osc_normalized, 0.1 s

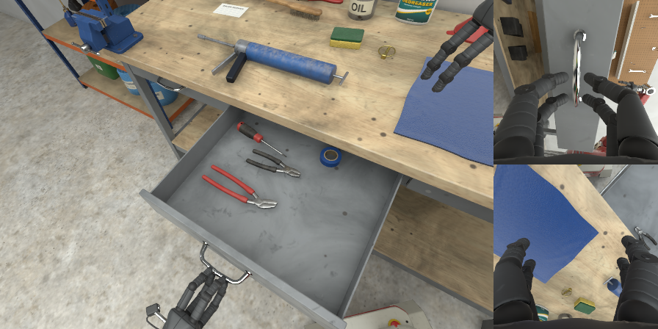R 570 -111 332, 0 0 -100, 0 100 0, 126, tips 18 -74 147, 18 74 147, -18 74 147, -18 -74 147. L 378 459 52, 71 -69 -10, 7 -7 99, 21, tips 19 19 146, 18 -18 147, -18 -18 146, -18 18 146. Camera 233 339 690, 56 -1 -83, -19 -97 -12

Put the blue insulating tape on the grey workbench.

[0.000, 0.000, 0.000, 0.000, 0.000, 0.000, -1.00, 0.000, 0.000, 0.000, 0.000, 0.000, 0.000, 0.000, 0.000, 0.000, 0.000, 0.000, 0.000, -0.045, 0.045, 0.068, 0.023, -0.043, -0.024, 0.48, 0.000, 0.022, 0.000, 0.000, -0.026, 0.000, 0.000, -0.021, 0.000, 0.000, 0.027, 0.000]
